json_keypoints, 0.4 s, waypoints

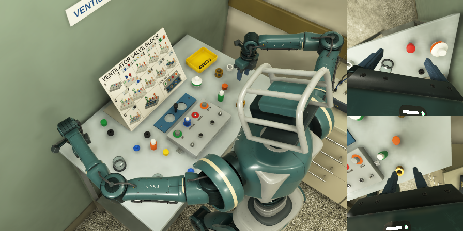R 440 -303 151, 1 -1 -100, 9 -100 1, 41. L 538 479 100, 0 -9 -100, 97 -25 2, 110. Base. Camera -213 564 1299, 47 -33 -82, -59 -81 -1
{"right": {"points": [439.4, -302.0, 271.4, 437.3, -272.2, 151.2, 442.7, -333.3, 151.6]}, "left": {"points": [537.4, 489.1, 219.4, 600.5, 462.4, 101.4, 474.7, 495.2, 98.3]}, "base": [0.0, 0.0, 0.000]}

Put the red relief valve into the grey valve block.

{"right": {"points": [439.4, -302.1, 271.3, 437.3, -272.2, 151.1, 442.7, -333.3, 151.5]}, "left": {"points": [553.5, 474.8, 223.2, 615.4, 459.1, 102.6, 489.8, 492.8, 103.8]}, "base": [-0.1, 0.0, 0.000]}
